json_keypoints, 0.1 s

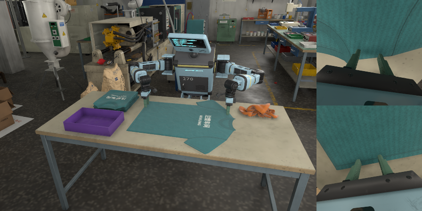R 541 -322 26, 0 0 -100, 100 0 0, 49. L 537 307 25, 0 -1 -100, -100 1 0, 50. Base. Camera 2098 219 788, -87 -25 -43, -26 96 -3
{"right": {"points": [540.9, -322.3, 146.2, 506.8, -321.6, 26.1, 575.8, -321.9, 26.3]}, "left": {"points": [537.3, 308.3, 144.9, 502.6, 307.8, 24.8, 572.4, 306.7, 24.9]}, "base": [0.0, 0.0, 0.000]}

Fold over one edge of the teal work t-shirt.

{"right": {"points": [541.0, -322.3, 142.2, 506.8, -321.6, 22.1, 575.9, -321.9, 22.3]}, "left": {"points": [537.3, 308.3, 141.9, 502.6, 307.8, 21.8, 572.4, 306.7, 21.9]}, "base": [0.0, 0.2, 0.000]}
